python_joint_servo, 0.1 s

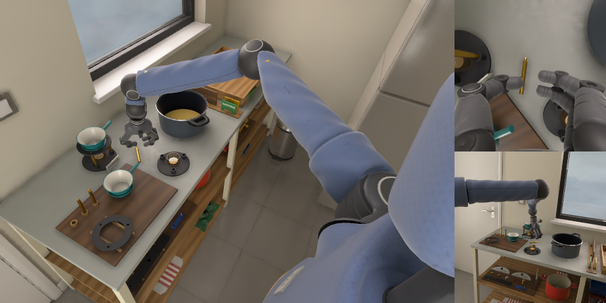R joints 95 36 -114 78 -64 -5 -108, 961 -341 928, 23 -10 -97, -48 -88 -3, 23, tips 0 -23 159, 15 22 160, -15 22 160. Torso joints 787. Base. Camera 178 181 1825, 36 -59 -72, -80 -59 8
arm.servo_j([1.662, 0.625, -1.996, 1.360, -1.117, -0.091, -1.885])
arm.gripper.move(0.023)
arm.move_thumb(0.000, -0.023, 0.159)
arm.move_index(0.015, 0.022, 0.160)
arm.move_middle(-0.015, 0.022, 0.160)
torso.move(0.787)
base.move(0.000, 0.000, 0.000)

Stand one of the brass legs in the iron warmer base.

arm.servo_j([1.659, 0.565, -2.012, 1.222, -1.160, 0.070, -1.924])
arm.move_thumb(0.000, -0.024, 0.159)
arm.move_index(0.015, 0.023, 0.160)
arm.move_middle(-0.015, 0.023, 0.160)
